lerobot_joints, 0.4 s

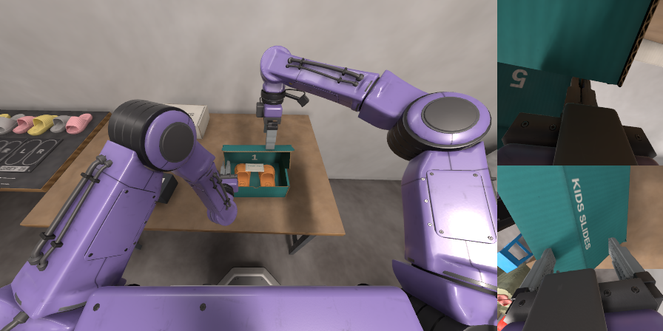R joints 116 15 67 68 -16 -115 -5, 544 -70 281, -19 0 -98, 98 -2 -19, 90. L joints 123 -20 21 119 0 100 144, 530 89 140, 99 3 -15, -4 100 -4, 6. Torso joints 745. Base. Head 0 53. Camera 124 0 673, 61 0 -80, 0 -100 0
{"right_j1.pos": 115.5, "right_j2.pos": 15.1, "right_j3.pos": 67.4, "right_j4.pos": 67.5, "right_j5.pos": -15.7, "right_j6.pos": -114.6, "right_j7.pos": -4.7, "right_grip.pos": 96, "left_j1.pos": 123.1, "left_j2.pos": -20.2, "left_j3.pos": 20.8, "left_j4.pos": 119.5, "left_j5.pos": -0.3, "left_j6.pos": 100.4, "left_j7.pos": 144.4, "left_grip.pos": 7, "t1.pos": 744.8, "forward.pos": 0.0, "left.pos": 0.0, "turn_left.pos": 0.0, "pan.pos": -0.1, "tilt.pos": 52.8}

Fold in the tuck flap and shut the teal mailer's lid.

{"right_j1.pos": 113.5, "right_j2.pos": 18.0, "right_j3.pos": 66.5, "right_j4.pos": 75.2, "right_j5.pos": -24.4, "right_j6.pos": -105.1, "right_j7.pos": -6.1, "right_grip.pos": 79, "left_j1.pos": 123.3, "left_j2.pos": -19.6, "left_j3.pos": 21.1, "left_j4.pos": 119.5, "left_j5.pos": 0.0, "left_j6.pos": 99.7, "left_j7.pos": 144.2, "left_grip.pos": 0, "t1.pos": 744.8, "forward.pos": 0.0, "left.pos": 0.0, "turn_left.pos": 0.0, "pan.pos": -0.1, "tilt.pos": 52.7}
